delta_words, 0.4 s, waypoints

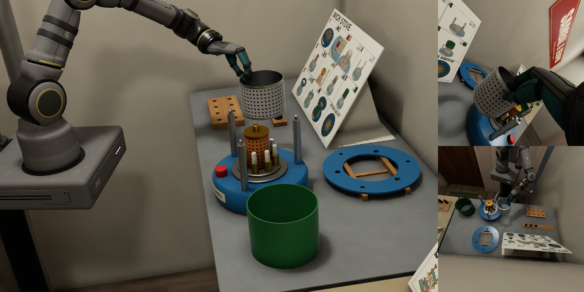R 11 506 1331, 32 90 -30, 67 -44 -60, 0, tips 13 36 105, 20 47 105, 5 45 106. Base. Camera 734, -5 46 89, 99 10 0

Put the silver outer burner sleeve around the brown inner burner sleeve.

R up 51 near 41 tipnear 1 cw 14t503519492i498492497m499489494
